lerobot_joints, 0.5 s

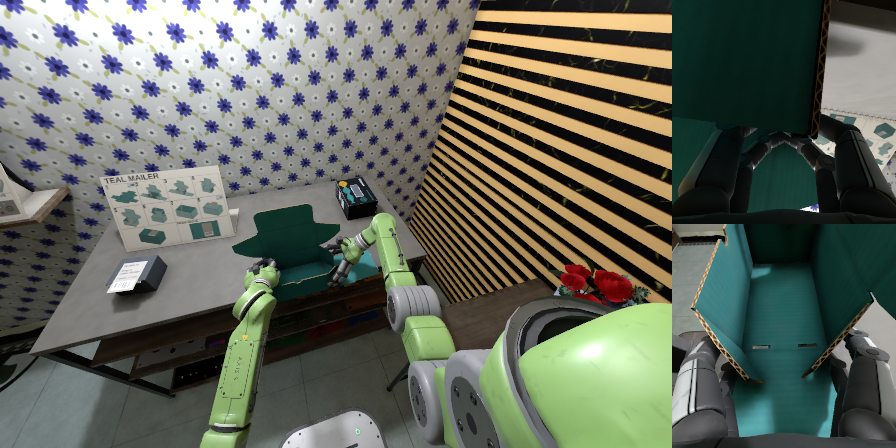R joints 14 13 48 27 91 -122 32, 572 -126 835, 1 76 -65, 100 -1 0, 125, tips 17 -71 148, 18 70 148, -18 56 151, -18 -59 151. L joints -19 -27 50 85 -2 -63 -43, 594 85 893, 84 -2 -54, -5 99 -12, 4, tips 18 15 146, 18 -5 143, -18 -4 146, -18 6 146. Torso joints 673. Base. Camera 107 -23 1524, 69 -20 -70, -28 -96 0
{"right_j1.pos": 13.6, "right_j2.pos": 13.0, "right_j3.pos": 48.1, "right_j4.pos": 26.5, "right_j5.pos": 90.7, "right_j6.pos": -122.0, "right_j7.pos": 31.6, "right_grip.pos": 99, "right_thumb_x.pos": 17.0, "right_thumb_y.pos": -70.5, "right_thumb_z.pos": 147.8, "right_index_x.pos": 18.4, "right_index_y.pos": 70.3, "right_index_z.pos": 147.7, "right_middle_x.pos": -18.4, "right_middle_y.pos": 55.8, "right_middle_z.pos": 151.3, "right_ring_x.pos": -18.4, "right_ring_y.pos": -59.1, "right_ring_z.pos": 151.0, "left_j1.pos": -19.5, "left_j2.pos": -27.1, "left_j3.pos": 49.8, "left_j4.pos": 85.4, "left_j5.pos": -2.0, "left_j6.pos": -63.1, "left_j7.pos": -43.3, "left_grip.pos": 4, "left_thumb_x.pos": 17.8, "left_thumb_y.pos": 15.0, "left_thumb_z.pos": 145.8, "left_index_x.pos": 18.4, "left_index_y.pos": -5.5, "left_index_z.pos": 143.1, "left_middle_x.pos": -18.4, "left_middle_y.pos": -4.1, "left_middle_z.pos": 145.9, "left_ring_x.pos": -18.4, "left_ring_y.pos": 6.2, "left_ring_z.pos": 146.1, "t1.pos": 673.3, "forward.pos": 0.0, "left.pos": 0.0, "turn_left.pos": 0.0}

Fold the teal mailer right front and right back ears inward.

{"right_j1.pos": 14.5, "right_j2.pos": 14.7, "right_j3.pos": 47.6, "right_j4.pos": 25.6, "right_j5.pos": 89.4, "right_j6.pos": -123.6, "right_j7.pos": 31.5, "right_grip.pos": 44, "right_thumb_x.pos": 16.9, "right_thumb_y.pos": -38.5, "right_thumb_z.pos": 151.8, "right_index_x.pos": 21.4, "right_index_y.pos": 17.8, "right_index_z.pos": 149.5, "right_middle_x.pos": -18.4, "right_middle_y.pos": 22.7, "right_middle_z.pos": 151.1, "right_ring_x.pos": -18.4, "right_ring_y.pos": -21.7, "right_ring_z.pos": 151.0, "left_j1.pos": -19.3, "left_j2.pos": -26.3, "left_j3.pos": 49.0, "left_j4.pos": 83.4, "left_j5.pos": -1.1, "left_j6.pos": -63.4, "left_j7.pos": -43.3, "left_grip.pos": 0, "left_thumb_x.pos": 17.9, "left_thumb_y.pos": 1.1, "left_thumb_z.pos": 139.8, "left_index_x.pos": 18.4, "left_index_y.pos": 7.4, "left_index_z.pos": 136.2, "left_middle_x.pos": -18.4, "left_middle_y.pos": 19.8, "left_middle_z.pos": 132.8, "left_ring_x.pos": -18.4, "left_ring_y.pos": -16.7, "left_ring_z.pos": 134.0, "t1.pos": 672.2, "forward.pos": 0.0, "left.pos": 0.0, "turn_left.pos": 0.0}
